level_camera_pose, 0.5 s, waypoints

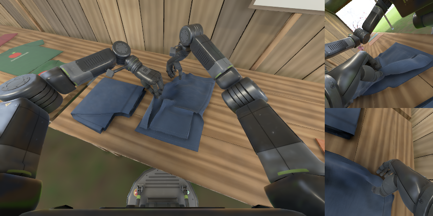R 76 411 495, 24 95 -21, -71 32 63, 44, tips 15 17 125, 21 76 125, 4 76 126, -12 77 121, -27 78 109. L -26 383 332, 32 93 -19, -81 37 46, 0, tips 14 -42 124, 21 -51 126, 2 -50 125, -13 -47 122, -27 -49 110. Base. Head 0 47. Camera 1262, 0 83 56, 100 0 0
R519603374524595479429532563044t500500500i500500500m500500500r500500500l500500500 L493596333532593481419537546000t500500500i500500500m500500500r500500500l500500500 B500500500 E500500

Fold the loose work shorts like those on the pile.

R524597370520597483427526563044l500500499 Lt507461477i497524487m503512493 E501500
